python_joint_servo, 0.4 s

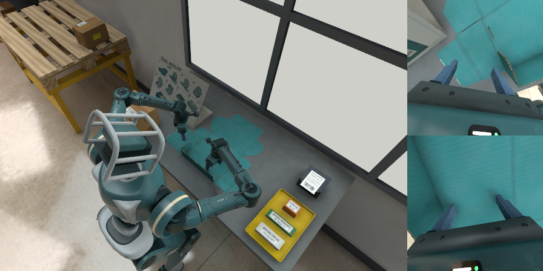R joints 83 28 -95 97 86 -74 -21, 450 -56 16, 0 15 -99, 100 0 0, 90. L joints 91 46 -94 107 88 -84 18, 454 184 78, 6 -2 -100, -68 -73 -2, 78. Torso joints 306. Base. Camera -117 -547 1234, 43 43 -79, 70 -71 -1
right.servo_j([1.449, 0.493, -1.666, 1.698, 1.495, -1.295, -0.368])
right.gripper.move(0.090)
left.servo_j([1.589, 0.806, -1.645, 1.862, 1.527, -1.464, 0.309])
left.gripper.move(0.078)
torso.move(0.306)
base.move(0.000, 0.000, 0.000)

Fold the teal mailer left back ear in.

right.servo_j([1.435, 0.495, -1.681, 1.706, 1.466, -1.274, -0.358])
left.servo_j([1.531, 0.682, -1.651, 1.654, 1.344, -1.297, 0.939])
left.gripper.move(0.081)
torso.move(0.305)
